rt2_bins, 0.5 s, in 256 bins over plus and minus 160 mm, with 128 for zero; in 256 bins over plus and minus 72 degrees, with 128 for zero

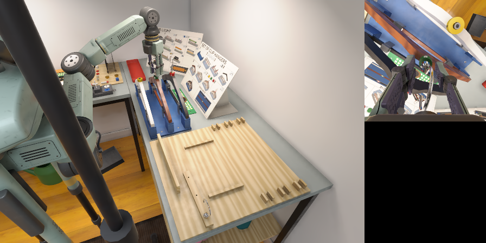R 592 412 239, 0 0 -100, -56 83 0, 36. Base. Camera 376 -520 681, 27 73 -63, 93 -37 -3

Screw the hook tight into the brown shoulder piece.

0 128 128 128 128 128 128 254 128 128 128
